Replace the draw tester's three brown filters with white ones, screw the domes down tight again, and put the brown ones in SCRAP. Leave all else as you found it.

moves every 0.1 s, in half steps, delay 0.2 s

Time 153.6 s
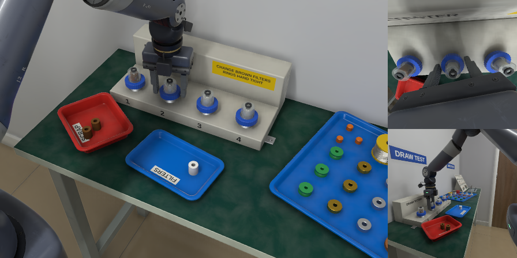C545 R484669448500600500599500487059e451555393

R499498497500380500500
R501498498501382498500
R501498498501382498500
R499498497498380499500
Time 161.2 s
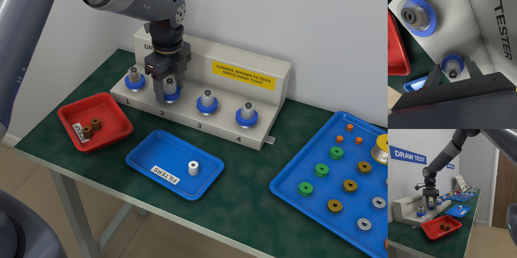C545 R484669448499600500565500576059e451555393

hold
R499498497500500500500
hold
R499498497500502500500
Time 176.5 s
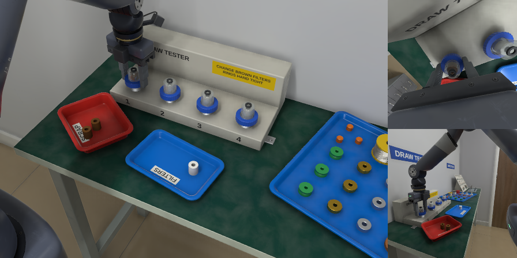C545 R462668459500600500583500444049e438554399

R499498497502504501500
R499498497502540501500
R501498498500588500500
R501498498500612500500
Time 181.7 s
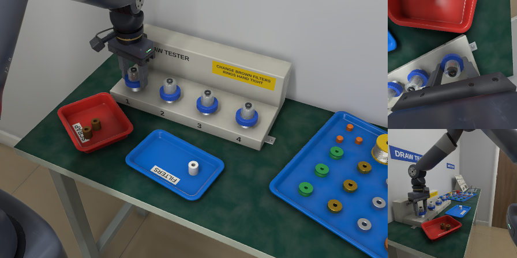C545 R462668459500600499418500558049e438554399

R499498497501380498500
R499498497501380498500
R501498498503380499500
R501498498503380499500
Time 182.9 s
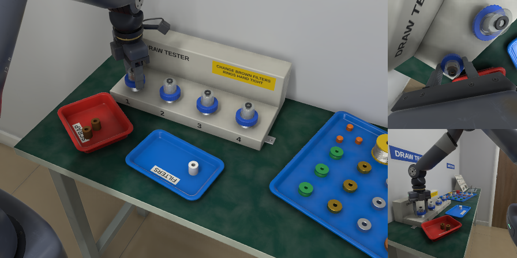C545 R462668459500600499549499413049e438554399

hold
hold
R499498497500500500510
hold
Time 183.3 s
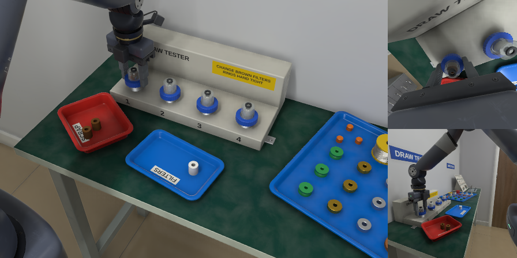C545 R462668459500600500583500445049e438554399

hold
hold
R503498499502504501500
R501498498502542501500
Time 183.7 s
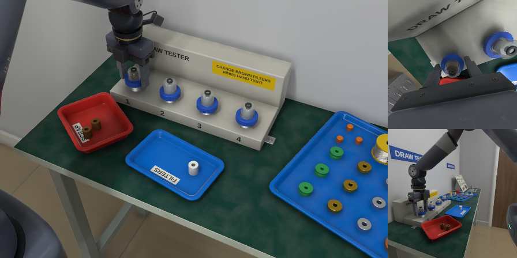C545 R461668459500600500583500445059e438554399

R501498498500588500500
R501498498500612500500
R501498498502618501500
R499498497502620501500
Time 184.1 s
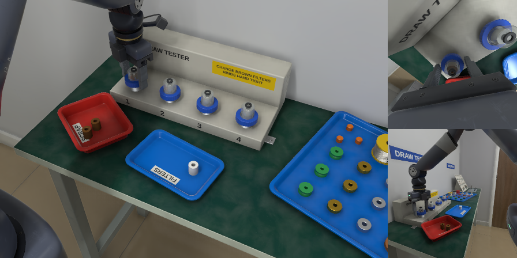C545 R462668459500600500569500428059e438554399

R500498496499618502500
R499498497499580502500
R501498498500532500500
hold
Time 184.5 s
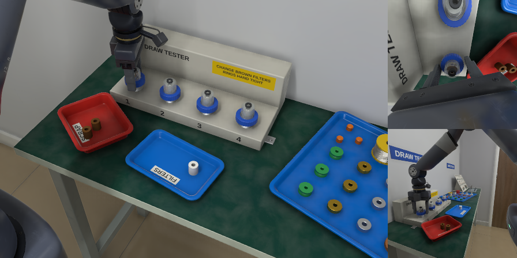C545 R462668459500600500477500403059e438554399

hold
R501500498500498500486
hold
R499498497
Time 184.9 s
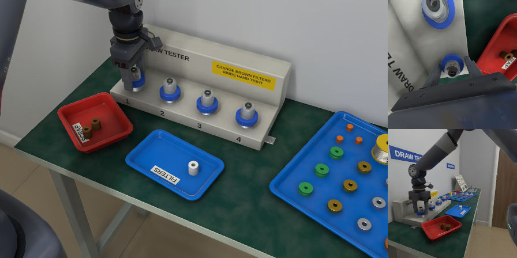C545 R462668459500600500464500407059e438554399

hold
R499498497502498501500
R499496497502460501495
R499496497500412500500
R499494497500386500500
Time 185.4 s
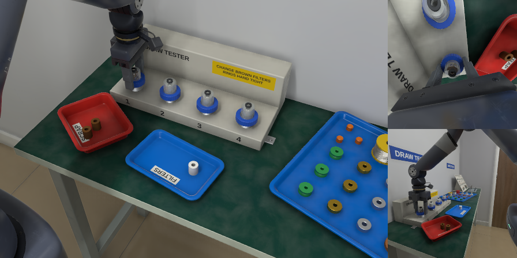C545 R462668459500600500464500407049e438554399

R499494497500380500500
R499494497501380498500
R499494497501384498500
R501496498500422500500
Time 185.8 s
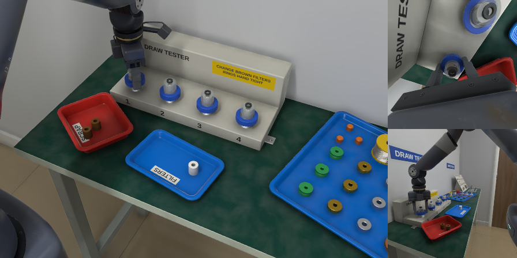C545 R462668459500600500539500408049e438554399

R501498498500468500500
R501498498500494500500
hold
R501498498500500500510
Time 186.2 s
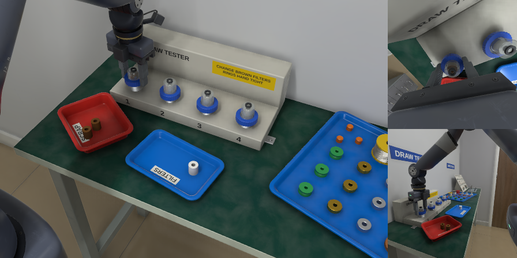C545 R462667459500600500583500444049e438554399

R501500498500500500507
hold
R499498497
hold
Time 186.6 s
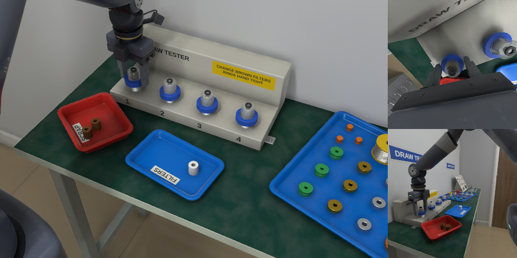C545 R462667459500600500583500445056e438554399

R500490496
R502482494
R502478496
R499480497
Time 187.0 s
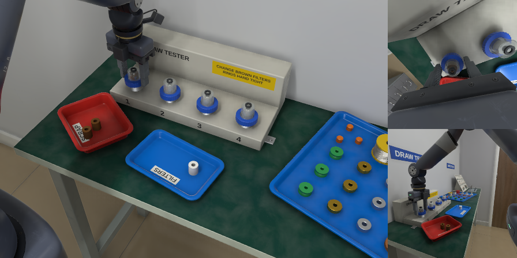C545 R462667459500600500583500445056e438553398

R499486497
hold
hold
R501498498500500500472
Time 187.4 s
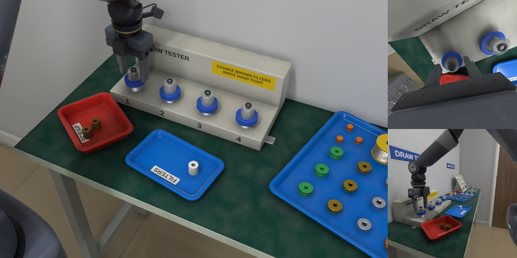C545 R462663459500600500583500445056e438551397

hold
hold
hold
hold
hold
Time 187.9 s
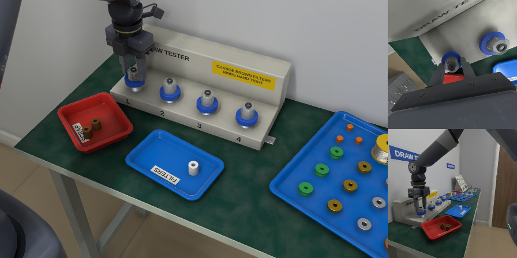C545 R462663459500600500583500445037e438551397

R501498498500500500497
R501492498502500501497
R501486498
R500476496
R499466497
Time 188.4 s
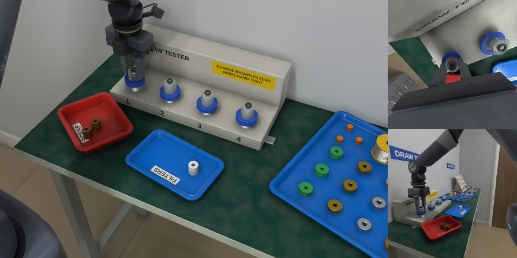C545 R462663459500600500583500445030e438551397

R499458497
R503452499
R524454504500504500500
R553460509500510500500
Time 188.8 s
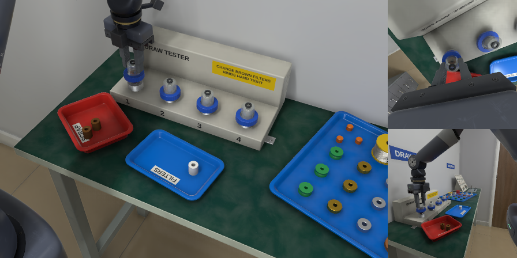C545 R462656459500600500583500445030e437548394

R566494513498512499500
R565530515500510500500
R544552510500506500500
R516556503
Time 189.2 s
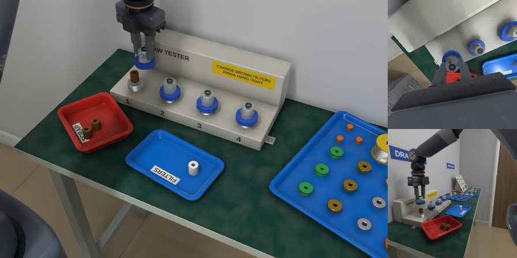C545 R471649461500600500580500440030e441549394

R501552498
R499544497
R499530497
R499522497
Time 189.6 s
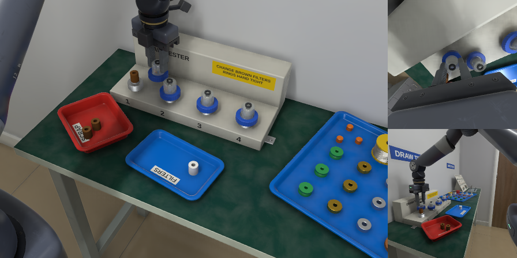C545 R477661462500600500578500438030e445557398

R501512498
R501508498
hold
hold
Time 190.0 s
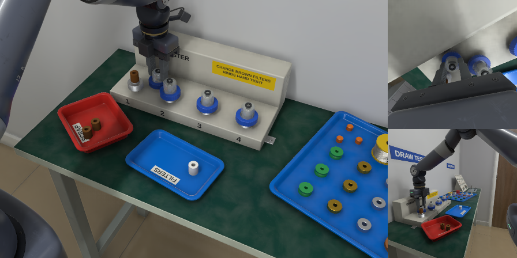C545 R477667462500600500578500438030e446560400

R499500497500500500510
hold
hold
hold
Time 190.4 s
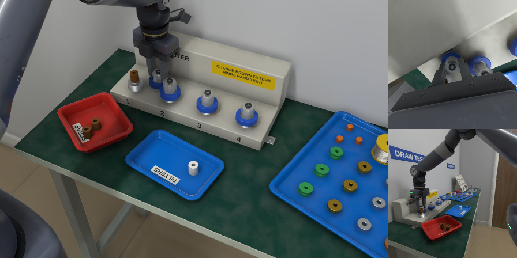C545 R477667462500600500578500438032e446560400

hold
R501488498
R501476498
R501464498
R497458497
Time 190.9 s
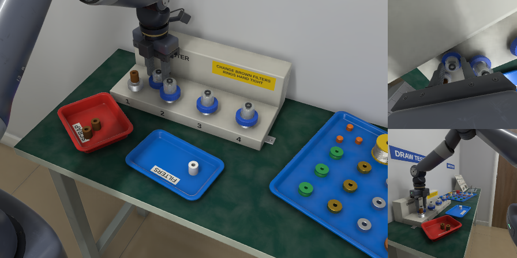C545 R476667462500600500578500438040e446560400

R475456492502496501500
R445460486500492500500
R432486482500490500500
R435518484500490500500
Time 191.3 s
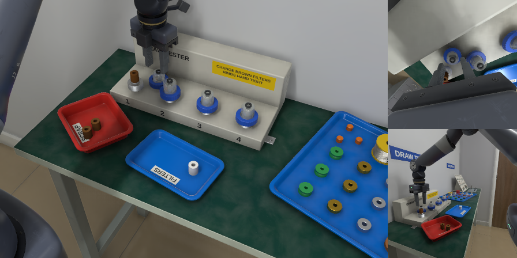C545 R475659462500600500579500439040e444554397

R460534487500492500500
R485532494
R497524497
R501516498
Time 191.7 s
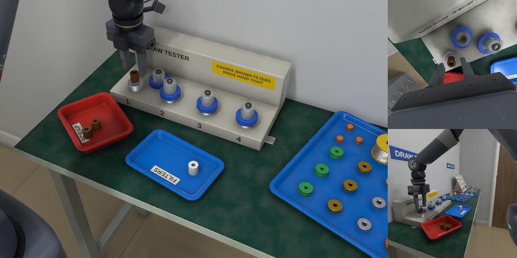C545 R462660459500600500583500444040e437550396

R501508498
hold
hold
hold
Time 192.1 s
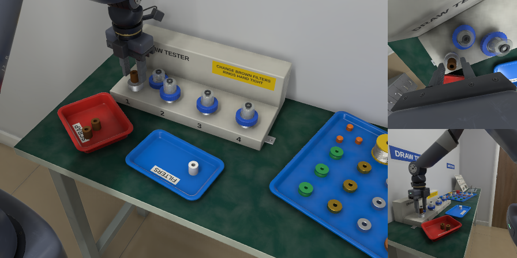C545 R462665459500600500583500444040e438552398

hold
R499498497500500500477
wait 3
R501498498
hold
hold
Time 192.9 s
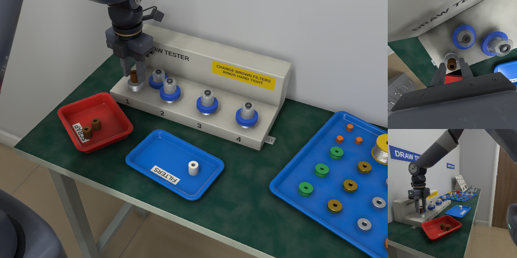C545 R462665459500600500583500444030e438552398

hold
R502496496
R502490496500500500496
R502480496
R501466498
R497454492
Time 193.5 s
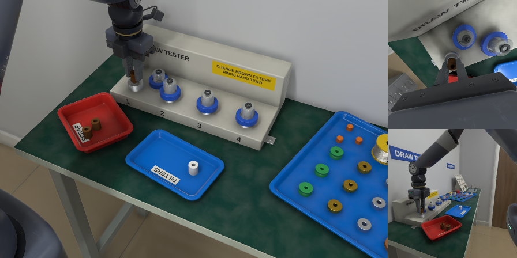C545 R462664459500600500583500444020e438552397

R486444477
R468452456500496500500
R446478432500494500500
R435512416499492502500
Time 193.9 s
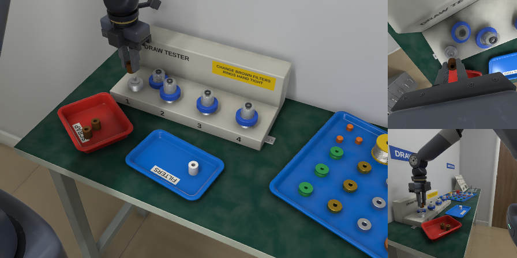C545 R460656457500600500583500444020e436546393

R435542416499492502500
R449564431500494500500
R468578456500496500500
R483578478
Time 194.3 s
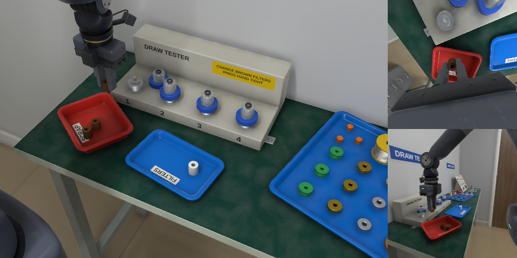C545 R447659439500600500586500449020e430537385

R495562491
R500542496
R501526498
R500516500
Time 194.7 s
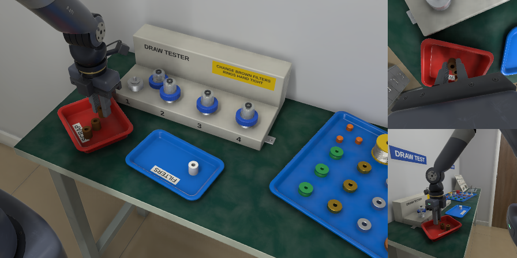C545 R443674435500600500587500451020e430542391

R501510498
R501504498
R501502498
hold
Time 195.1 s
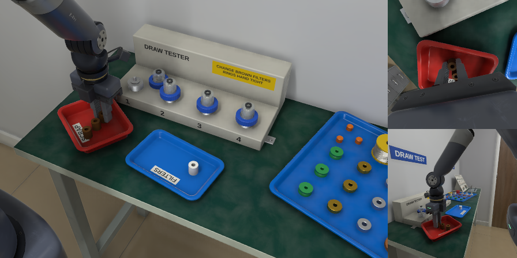C545 R443677435500600500587500451020e431545394

hold
R501498498
hold
hold
hold
R501500498500500500515
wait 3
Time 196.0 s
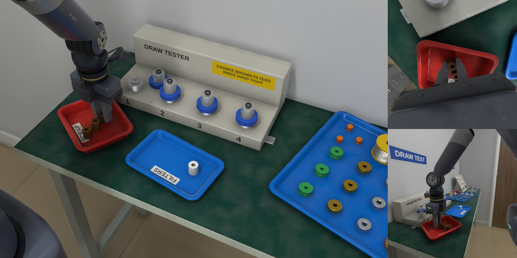C545 R443677435500600500587500451022e431545394

R501494498
R499482497
R502468496
R511450489500504500500
